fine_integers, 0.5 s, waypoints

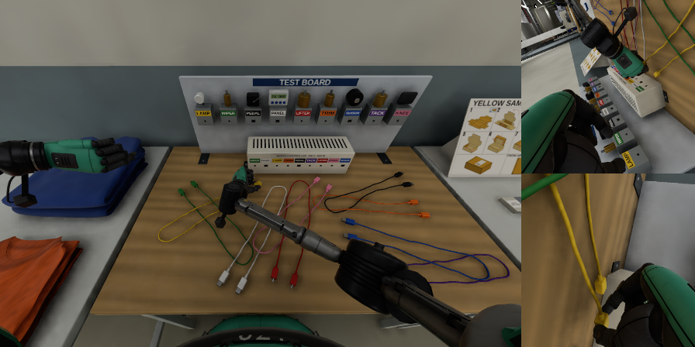R 555 19 39, 44 -66 -61, 79 60 -8, 4, tips 15 34 124, 16 61 125, 7 44 66, -10 40 58, -21 41 53. L 490 361 249, 88 -29 -37, 34 94 6, 15, tips 15 -25 124, 15 -67 125, 6 -44 74, -10 -40 66, -21 -39 60. Base. Head 0 43. Camera 108 0 570, 69 0 -73, 0 -100 0
55484,1913,3888,9768,20667,-5814,373,1531,3370,12409,1591,6091,12536,665,4394,6558,-974,4032,5835,-2141,4079,5277,49009,36113,24932,3765,19220,-1633,1503,1495,-2549,12430,1542,-6739,12514,617,-4366,7410,-958,-3989,6633,-2106,-3918,5973,0,0,0,-4,7521

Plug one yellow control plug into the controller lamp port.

55502,1900,5787,9744,20786,-5745,0,1623,3659,12312,1644,5815,12444,668,4393,6684,-1052,4107,5833,-2079,3997,5435,49031,36080,24910,3765,19222,-1633,1507,1475,-2618,12376,1459,-6789,12509,605,-4358,7341,-963,-3988,6638,-2089,-3919,5983,4,24,2,-4,7518
